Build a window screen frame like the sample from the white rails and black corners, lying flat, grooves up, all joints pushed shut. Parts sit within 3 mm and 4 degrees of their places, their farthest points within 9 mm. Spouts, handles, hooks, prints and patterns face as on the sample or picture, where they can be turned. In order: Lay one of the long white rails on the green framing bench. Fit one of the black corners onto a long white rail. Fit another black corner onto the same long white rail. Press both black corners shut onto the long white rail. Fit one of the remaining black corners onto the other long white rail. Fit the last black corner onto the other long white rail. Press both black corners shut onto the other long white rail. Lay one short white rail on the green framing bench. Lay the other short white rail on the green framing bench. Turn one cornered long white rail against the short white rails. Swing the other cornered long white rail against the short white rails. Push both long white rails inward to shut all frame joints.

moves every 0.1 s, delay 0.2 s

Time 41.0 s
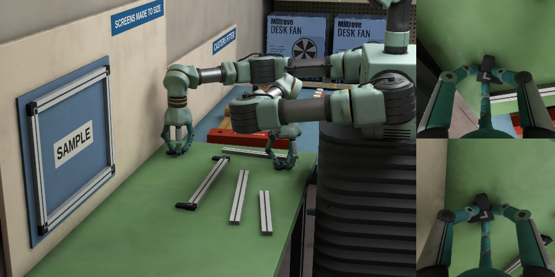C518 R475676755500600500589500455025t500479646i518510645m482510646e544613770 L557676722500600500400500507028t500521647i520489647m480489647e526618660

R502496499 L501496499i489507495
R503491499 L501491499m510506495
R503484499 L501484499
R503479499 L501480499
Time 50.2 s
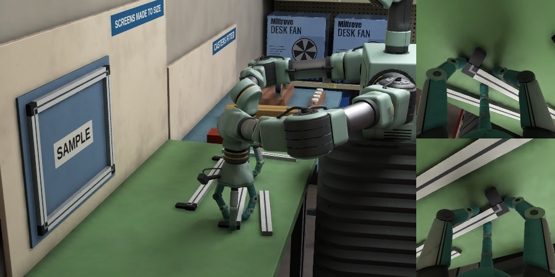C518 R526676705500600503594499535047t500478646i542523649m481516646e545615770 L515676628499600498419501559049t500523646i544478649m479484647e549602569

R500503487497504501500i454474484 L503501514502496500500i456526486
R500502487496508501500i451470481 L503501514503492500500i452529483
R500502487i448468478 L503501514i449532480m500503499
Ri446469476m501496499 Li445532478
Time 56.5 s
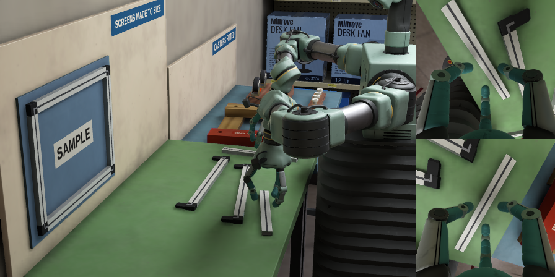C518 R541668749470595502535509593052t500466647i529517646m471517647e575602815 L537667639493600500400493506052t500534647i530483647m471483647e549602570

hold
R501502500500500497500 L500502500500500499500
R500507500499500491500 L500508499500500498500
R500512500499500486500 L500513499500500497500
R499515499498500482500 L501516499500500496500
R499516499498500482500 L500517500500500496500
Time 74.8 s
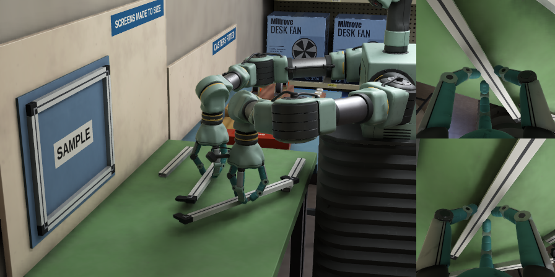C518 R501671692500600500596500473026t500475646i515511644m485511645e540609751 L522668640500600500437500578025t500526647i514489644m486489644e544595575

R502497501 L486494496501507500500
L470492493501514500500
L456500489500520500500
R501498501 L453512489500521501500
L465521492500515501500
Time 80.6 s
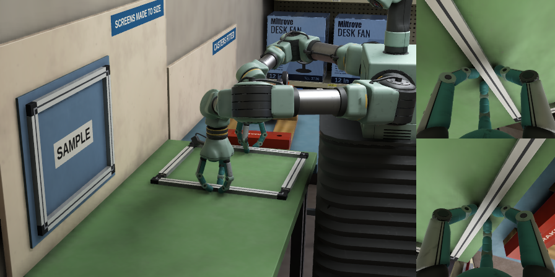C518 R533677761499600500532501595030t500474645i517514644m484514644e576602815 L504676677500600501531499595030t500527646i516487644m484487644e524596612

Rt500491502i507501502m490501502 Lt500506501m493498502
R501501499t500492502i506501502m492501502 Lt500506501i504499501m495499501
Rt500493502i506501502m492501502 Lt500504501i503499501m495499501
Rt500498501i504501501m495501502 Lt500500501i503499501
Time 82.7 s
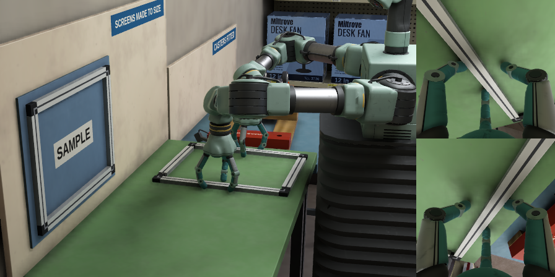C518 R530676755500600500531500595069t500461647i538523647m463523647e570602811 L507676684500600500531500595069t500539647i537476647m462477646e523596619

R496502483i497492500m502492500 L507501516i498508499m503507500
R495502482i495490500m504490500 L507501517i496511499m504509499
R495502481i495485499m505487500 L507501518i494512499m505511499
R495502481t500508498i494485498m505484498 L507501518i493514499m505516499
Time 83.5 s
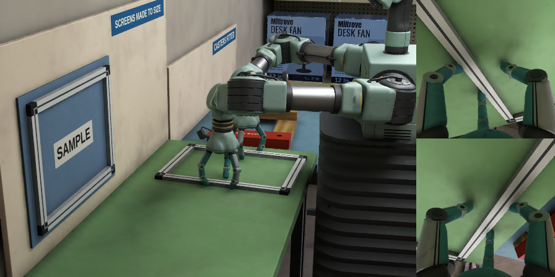C518 R528676748501600502532498595072t500469645i537534646m463534646e564603805 L509676691500600498530502595076t500539647i537468647m463467647e522596626

R498500489t500496501i481480494m518479494 L505500509t500486495i476523493m524524493
R500499496t500486505i489484498m510483498 L503499502t500503500i485519497m515520497
R503499504t500477506i500489501m500489501 L501499495t500522505i499511501m501512501
R505500512t500474505i508494502m491493502 L499499488t500525505i506507501m494508501
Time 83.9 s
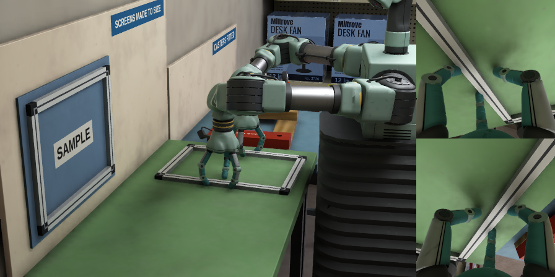C518 R528677748501600502533498594057t500482640i531534645m470535645e564603804 L509676692499600498530502595065t500522642i534464646m466463645e522597627

R506500515i510495502m489494502 L497499485i507507501m493508501
R506501516t500488501i510496501m489497501 L497500484i507506501m493506501
R506501513t500496500i509497501m489498501 L497500485i507505501m493505501
R505501511t500499500i509495500m489497500 L497500488i507506500m493506500
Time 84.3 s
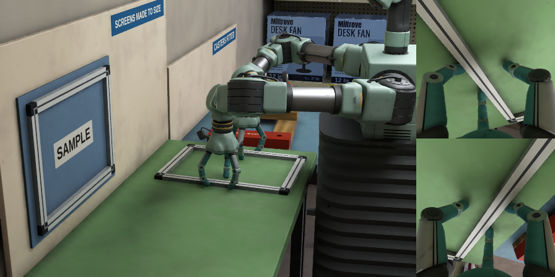C518 R529676750500600500531500595073t500455646i535528646m466527646e567603807 L508676689500600500531500595076t500546647i536471646m464471646e522597623

R504501507t500501500m491497500 L498500491i506505500m493505500
hold
Rm496500501 Li503500500m497500500
Rm497500501 Li502500500m498500500
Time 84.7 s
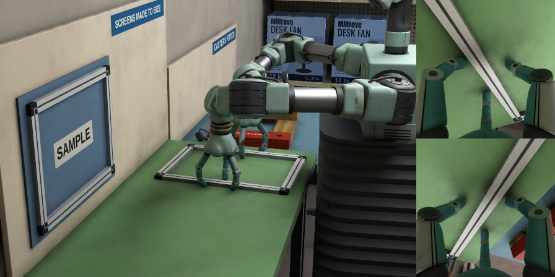C518 R530676754500600500531500595082t500451647i544521646m456522646e569602810 L507676685500600500531500595080t500548647i543479647m457479646e523596620

Rm498501501 L501500499
Ri500500501 Li501499500m499499501
R501499500i500501501m499502501 L501498499i501498500
R501490500i499501501 L501489499m500498501
R502479501500500501500i498501500m500502501 L501478497500500501500i498496500
R502469505500500505500i496502500m503503500 L505468492502500505500i497497500m503496500
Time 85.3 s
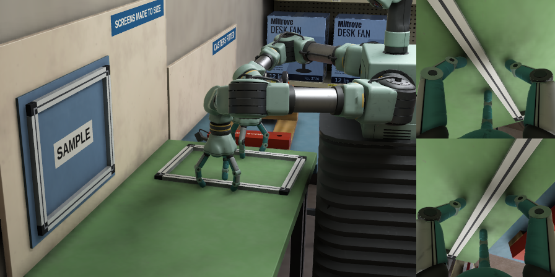C518 R530676754500600500531500595083t500452647i546521647m454521647e570602810 L507676685500600500531500595081t500548647i545480646m455480647e523596619

R502464510501500509500m504502500 L510464484504500509500i497498500
R503459516502500512500m504501499 L515459476505500512500
R502453520503500514500 L518454470505500513500m502500500
R502449522504500515500 L519449467505500514500
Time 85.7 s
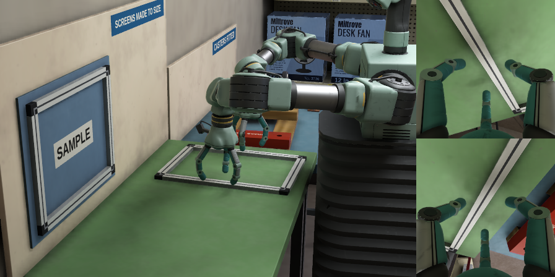C518 R530669756496600500531501595082t500452647i543523647m456524647e572598813 L508668683496600501531500595081t500548647i543476646m457476647e524591615

R501449523504500515500 L520449466504500514500
R502455520504500514500 L518455470504500514500
R502464516504500513500 L515465476503500513500
R502477509503500510500 L509478485502500509500
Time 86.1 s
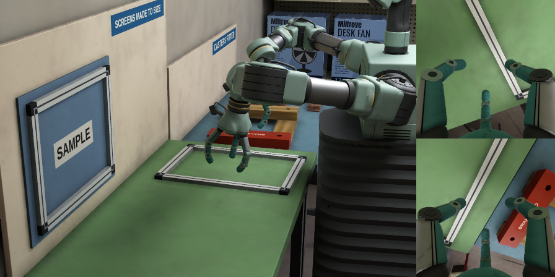C518 R530654763480598504531503595080t500452647i542524647m459524646e581590818 L513653673481598507531499595080t500548647i542476646m458476647e531582600

hold
R500495501
L501498499
hold
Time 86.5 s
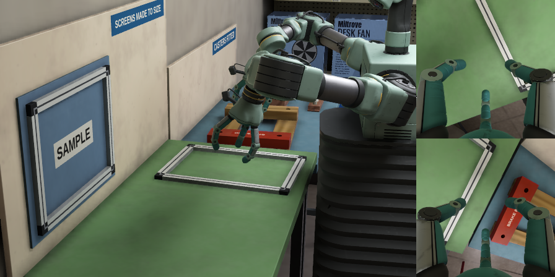C518 R530645767468595507531503595080t500452647i542524647m459524646e587586821 L516644667470595510532500595080t500548647i542476646m458476647e536577592

hold
hold
hold
R501499499 L501499499
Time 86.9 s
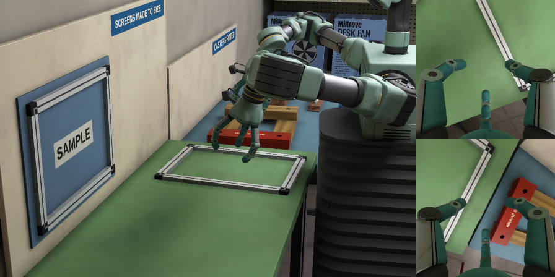C518 R530644767468594507531503595080t500452647i542524647m459524646e588586821 L516644667470595510531500595080t500548647i542476646m458476647e537577592

hold
hold
R501499499
hold
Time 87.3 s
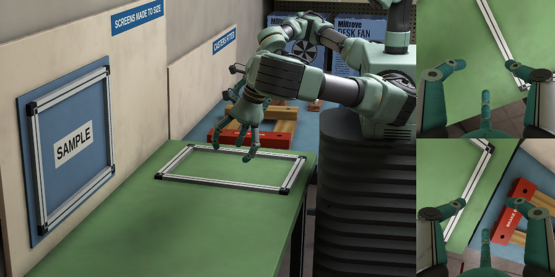C518 R530644767468594507531503595080t500452647i542524647m459524646e588586821 L516644667470595510531500595080t500548647i542476646m458476647e537577592

hold
hold
R501499499
hold
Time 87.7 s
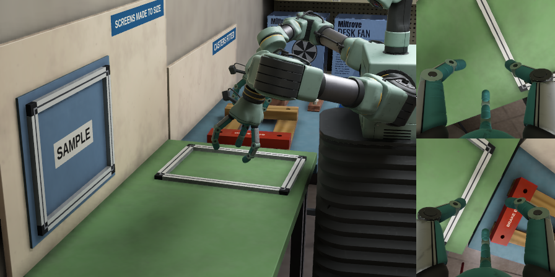C518 R530645767468594507531503595080t500452647i542524647m459524646e587586821 L516644667470595510531500595080t500548647i542476646m458476647e537577592

done
